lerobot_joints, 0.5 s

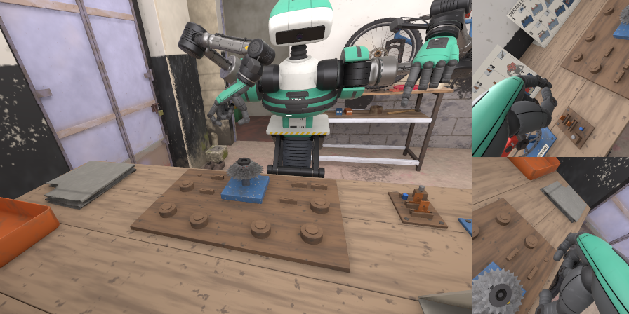R joints 143 32 -120 109 101 -106 142, 458 -178 224, 0 0 -100, 18 -98 0, 31, tips 16 15 107, 16 78 108, 6 44 74, -10 40 66, -21 39 60. L joints 102 94 -61 127 104 -79 12, 395 300 281, 0 -1 -100, -91 42 0, 0, tips 33 -78 94, 29 -110 122, 6 -40 64, -10 -38 59, -22 -37 54. Torso joints 215. Base. Camera 1054 43 421, -85 -31 -43, -29 95 -10
{"right_j1.pos": 142.8, "right_j2.pos": 32.2, "right_j3.pos": -120.1, "right_j4.pos": 109.0, "right_j5.pos": 101.0, "right_j6.pos": -105.9, "right_j7.pos": 141.9, "right_grip.pos": 32, "right_thumb_x.pos": 15.7, "right_thumb_y.pos": 15.3, "right_thumb_z.pos": 107.4, "right_index_x.pos": 16.2, "right_index_y.pos": 78.3, "right_index_z.pos": 107.7, "right_middle_x.pos": 6.4, "right_middle_y.pos": 43.5, "right_middle_z.pos": 74.1, "right_ring_x.pos": -10.1, "right_ring_y.pos": 40.3, "right_ring_z.pos": 66.2, "right_little_x.pos": -21.1, "right_little_y.pos": 39.4, "right_little_z.pos": 59.5, "left_j1.pos": 102.3, "left_j2.pos": 94.3, "left_j3.pos": -60.7, "left_j4.pos": 127.0, "left_j5.pos": 103.6, "left_j6.pos": -79.1, "left_j7.pos": 11.5, "left_grip.pos": 0, "left_thumb_x.pos": 32.6, "left_thumb_y.pos": -78.2, "left_thumb_z.pos": 94.3, "left_index_x.pos": 28.6, "left_index_y.pos": -109.7, "left_index_z.pos": 121.7, "left_middle_x.pos": 5.7, "left_middle_y.pos": -40.3, "left_middle_z.pos": 64.3, "left_ring_x.pos": -9.9, "left_ring_y.pos": -37.9, "left_ring_z.pos": 58.6, "left_little_x.pos": -21.9, "left_little_y.pos": -37.0, "left_little_z.pos": 54.3, "t1.pos": 215.0, "forward.pos": 0.0, "left.pos": 0.0, "turn_left.pos": 0.0}

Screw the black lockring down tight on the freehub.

{"right_j1.pos": 143.7, "right_j2.pos": 33.6, "right_j3.pos": -119.7, "right_j4.pos": 110.1, "right_j5.pos": 100.3, "right_j6.pos": -106.1, "right_j7.pos": 139.7, "right_grip.pos": 32, "right_thumb_x.pos": 16.3, "right_thumb_y.pos": 15.8, "right_thumb_z.pos": 107.6, "right_index_x.pos": 16.2, "right_index_y.pos": 78.0, "right_index_z.pos": 107.7, "right_middle_x.pos": 6.4, "right_middle_y.pos": 43.7, "right_middle_z.pos": 74.0, "right_ring_x.pos": -10.2, "right_ring_y.pos": 39.8, "right_ring_z.pos": 65.4, "right_little_x.pos": -21.1, "right_little_y.pos": 39.4, "right_little_z.pos": 59.2, "left_j1.pos": 102.3, "left_j2.pos": 94.3, "left_j3.pos": -60.7, "left_j4.pos": 127.0, "left_j5.pos": 103.6, "left_j6.pos": -79.1, "left_j7.pos": 11.5, "left_grip.pos": 0, "left_thumb_x.pos": 32.6, "left_thumb_y.pos": -78.2, "left_thumb_z.pos": 94.3, "left_index_x.pos": 28.8, "left_index_y.pos": -110.3, "left_index_z.pos": 121.2, "left_middle_x.pos": 5.7, "left_middle_y.pos": -39.7, "left_middle_z.pos": 64.4, "left_ring_x.pos": -10.0, "left_ring_y.pos": -37.4, "left_ring_z.pos": 59.2, "left_little_x.pos": -21.7, "left_little_y.pos": -37.1, "left_little_z.pos": 54.3, "t1.pos": 215.0, "forward.pos": 0.0, "left.pos": 0.1, "turn_left.pos": 0.0}
